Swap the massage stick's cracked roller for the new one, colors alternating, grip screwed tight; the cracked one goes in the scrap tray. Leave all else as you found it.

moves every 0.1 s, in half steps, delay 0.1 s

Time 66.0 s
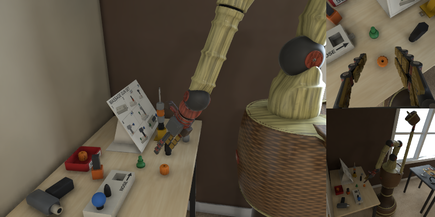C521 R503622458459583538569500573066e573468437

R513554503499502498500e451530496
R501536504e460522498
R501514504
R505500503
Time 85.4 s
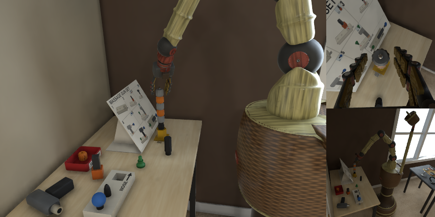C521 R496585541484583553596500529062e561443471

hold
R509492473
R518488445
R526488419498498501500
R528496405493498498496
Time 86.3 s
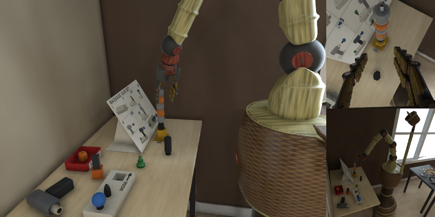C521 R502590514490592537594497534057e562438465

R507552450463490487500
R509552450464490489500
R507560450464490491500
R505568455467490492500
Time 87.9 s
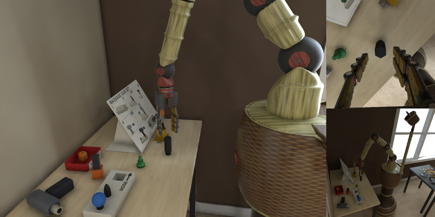C521 R504620500500600500590500544058e542455479

R500554500
R500556500
R500548500
R503536497502498501460
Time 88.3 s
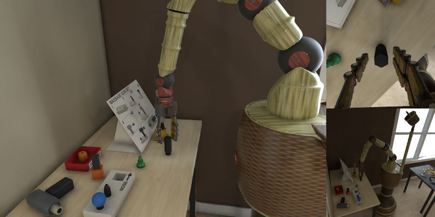C521 R503633500500600499590500544058e535465483

R503526497502498501460
R501518498500500500460
R502510499
hold
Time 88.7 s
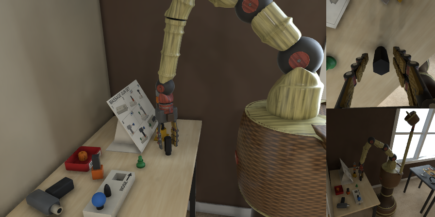C521 R503638500500600500589500545057e533469484

R502496499501500502460
R501496498501500502460
R501496498500500500460
hold
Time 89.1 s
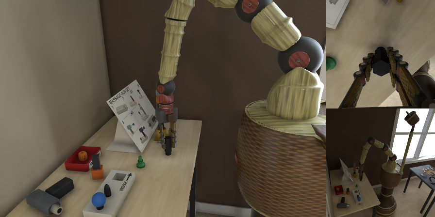C521 R503638500500600500589500545029e533469485

hold
hold
hold
R502472499
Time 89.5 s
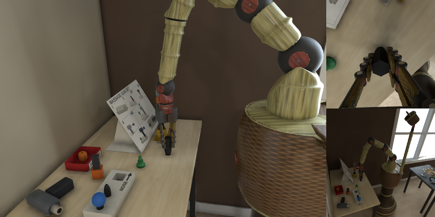C521 R503638500500600500589500545028e533469485

R502444499
R501418498
R501404498
R501396504
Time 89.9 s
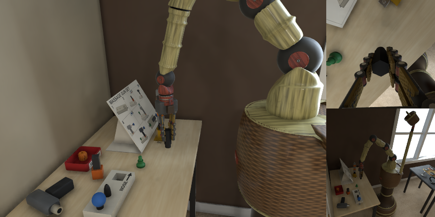C521 R503623500499600500589500545028e541457480

R501398510499498498500
R499400519499496498500
R497400526500496500500
R497400534500496500500
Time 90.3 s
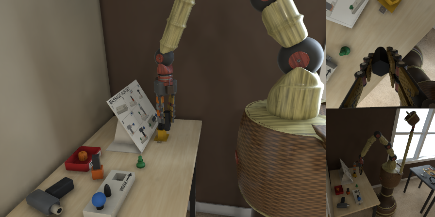C521 R503601504499600500588500547028e553444475

R496402540499494498500
R495404543499494498500
R495406545500494500500
R495406545500492500500
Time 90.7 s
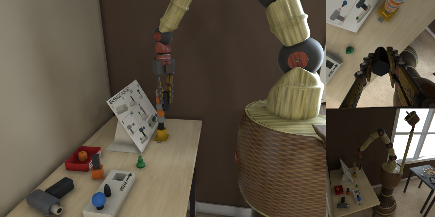C521 R502583512500600500587500550028e562438473

R496410547500492500500
R495422557500494500500
R495440568
R495464566500498500500
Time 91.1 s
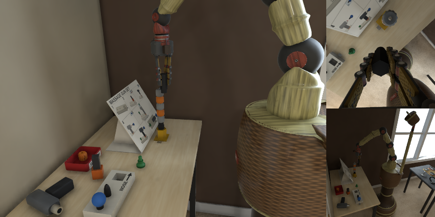C521 R501566524500600500584500554028e569434473

R495482557
R496494540
R499496525
R502496514
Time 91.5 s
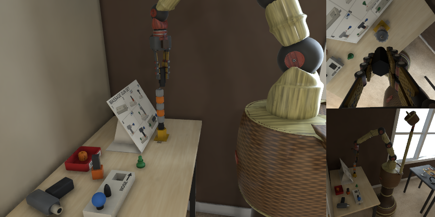C521 R499563536500600499584500555028e567436479

R502496508
hold
hold
R502496499
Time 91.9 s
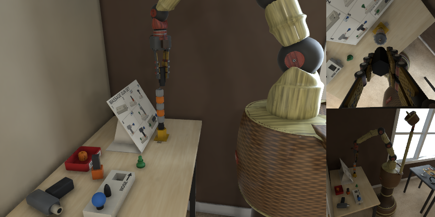C521 R499563538500600500584500555028e567437479

hold
hold
hold
R491496513
R482496526
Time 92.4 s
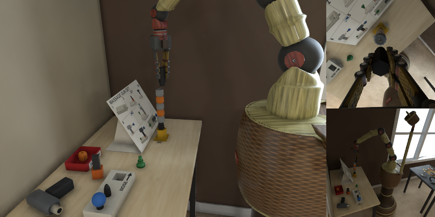C521 R499563538500600500584500555028e567437480

R483500527
R489504520
R496506507
R501508498
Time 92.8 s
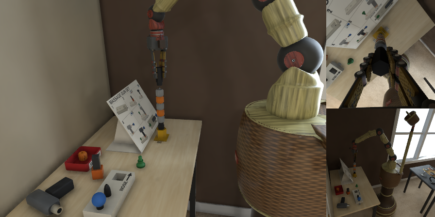C521 R495564544500600500584500555028e564441484

R503510495
R501510498
R501510498
R501510498
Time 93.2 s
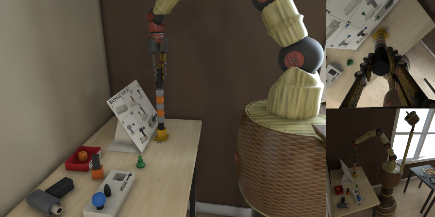C521 R495566544500600500584500555028e563441484

hold
hold
R501502498500546500500
R501502498500592500500
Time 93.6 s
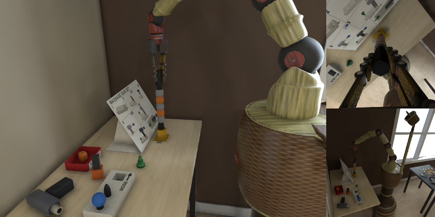C521 R495568544500600500586500551028e562442485

R503502497502608499500
R503502497502610499500
R501502498499612498500
R501502498499612498500
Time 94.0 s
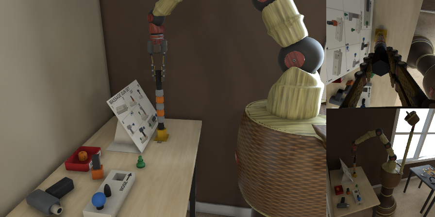C521 R495568544500600500596500473028e562442485

R501502498502610499500
R503502497502610499500
R503502497502612499500
R503502497502612499500
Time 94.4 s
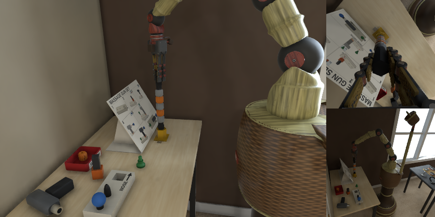C521 R495568544500600500555500416028e562442485

R501502498499612498500
R501502498499612498500
R503502497502612499500
R503502495502610499500
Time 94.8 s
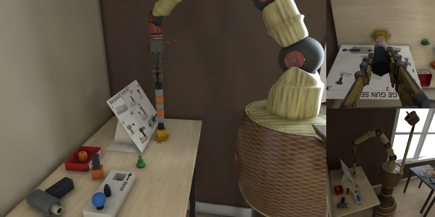C521 R495568544500600500475500403028e562442485

R503502497502610499500
R503502497500612500500
R503502497500612500500
R501502498502612499500
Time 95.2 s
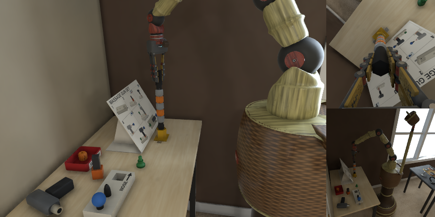C521 R495568544500600500412500453028e562442485

R501502498502612499500
R501502498500610500500
R503502497500610500500
R503502497502612499500
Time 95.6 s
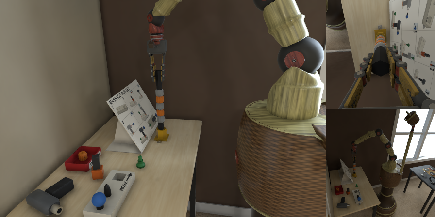C521 R495568544500600500410500543028e562443485

R503502495502612499500
R503502495502612499500
R503502497502612499500
R501502498500610500500
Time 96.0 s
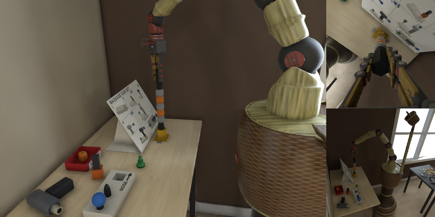C521 R495568544500600500462500592028e562442485

R501502498500610500500
R503502497502604499515
R503502497502566499500
R503502497500524500500
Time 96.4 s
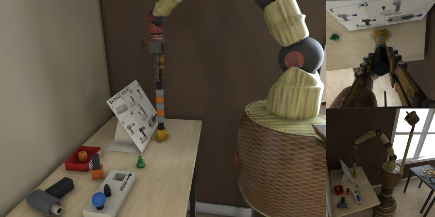C521 R495568544500600500540500592028e562443485

hold
hold
hold
hold
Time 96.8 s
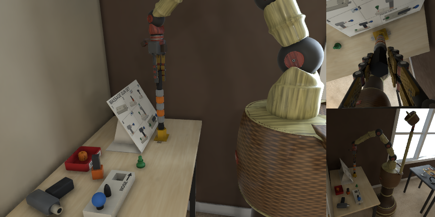C521 R495569544500600499550501587040e562443485

hold
R501496498500492500500
R501498498500456500500
R501498498501416502500
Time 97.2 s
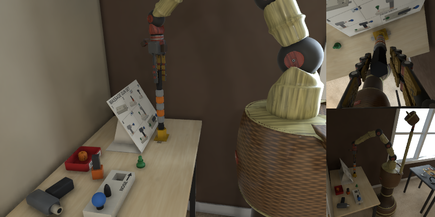C521 R495569544500600499547500588043e562443485

R501496498501398502500
R503494497501394502500
R503496497500394500500
R501496498500394500500
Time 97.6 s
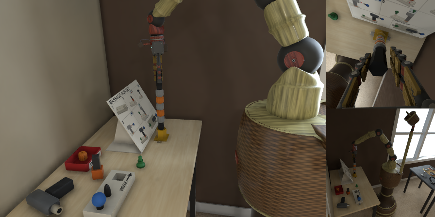C521 R495569544500600500469500595043e562443485

R501496498499394502500
R501496498499394502500
R503496497500394500500
R501496498500392500500
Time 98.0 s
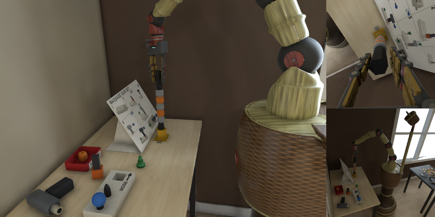C521 R495569544500600500410500544043e562443485

R501496498501392502500
R501496498501394502500
R503496497500394500500
R503496497500394500500
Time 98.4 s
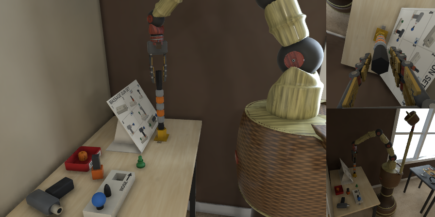C521 R495569544500600500406500465043e562443484

R501498498499394502500
R501498498499394502500
R503498497500394500500
R503496497500394500500
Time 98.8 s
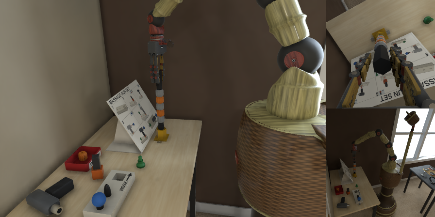C521 R495569544500600500460500408043e562443485

R501496498501394502500
R501496498501394502500
R501496498501394502500
R501496498500394500500
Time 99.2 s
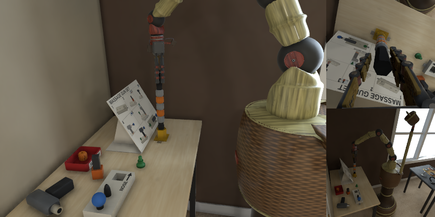C521 R495569544500600500538500408043e563443484

R501496498500394500500
R501496498501394502460
R501496498501394502460
R503496497501400502460
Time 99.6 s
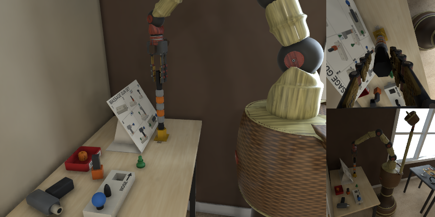C521 R495569544500600500589500454043e563443484

R501496498500438500500
R501496498500478500463
hold
hold
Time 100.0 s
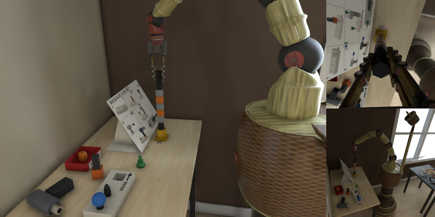C521 R495569544500600500600500501029e563443484

hold
hold
R501496498500546500500
R501496498500590500500
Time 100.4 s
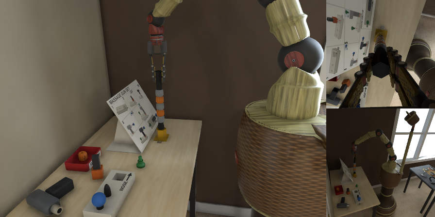C521 R495569544500600500600500497028e563443484

R501496498500606500500
R501496498500606500500
R501496498500606500500
R501496498500606500500
